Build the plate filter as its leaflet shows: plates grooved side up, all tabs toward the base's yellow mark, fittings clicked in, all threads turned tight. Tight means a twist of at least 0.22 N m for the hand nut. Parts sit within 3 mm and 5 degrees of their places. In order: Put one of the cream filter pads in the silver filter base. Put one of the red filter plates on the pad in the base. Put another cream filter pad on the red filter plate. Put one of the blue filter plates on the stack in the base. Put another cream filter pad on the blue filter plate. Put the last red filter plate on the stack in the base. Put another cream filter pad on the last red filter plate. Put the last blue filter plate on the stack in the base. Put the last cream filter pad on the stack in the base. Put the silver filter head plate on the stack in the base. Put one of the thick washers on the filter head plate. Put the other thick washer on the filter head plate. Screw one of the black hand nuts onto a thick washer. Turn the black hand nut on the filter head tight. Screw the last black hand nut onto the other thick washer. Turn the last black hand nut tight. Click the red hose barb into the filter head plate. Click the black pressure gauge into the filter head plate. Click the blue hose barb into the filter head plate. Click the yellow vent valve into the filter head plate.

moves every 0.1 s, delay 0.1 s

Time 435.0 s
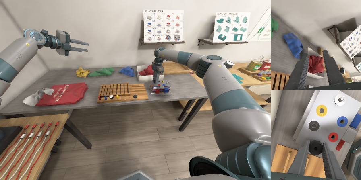C541 R542628424501600500520500402030e589554352 L409552425551535578543411512034e367557292 E482541

R499498498500575500500
R499498498500562500500
R499498498500540500500
hold
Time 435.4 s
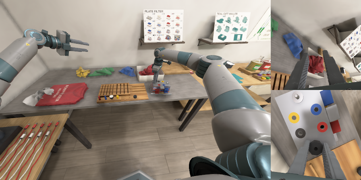C541 R542628424501600500446500416030e589554353 L409552425551535578543411512034e367557292 E482541

hold
hold
hold
R499498499500500500511
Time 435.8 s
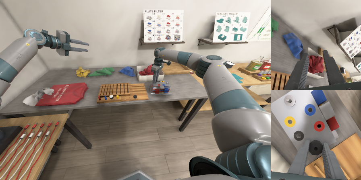C541 R542628424501600500438500422030e589554353 L409552425551535578543411512034e367557292 E482541

hold
hold
hold
R501499498500496500500
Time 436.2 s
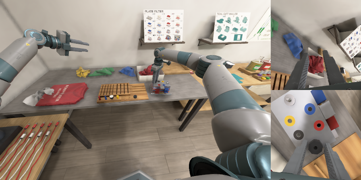C541 R542628425501600500438500422041e589554353 L409552425551535578543411512034e367557292 E482541

R501499498500477500500
R501499498501454500500
R500499499501436500500e496500502
R500499499500428500500
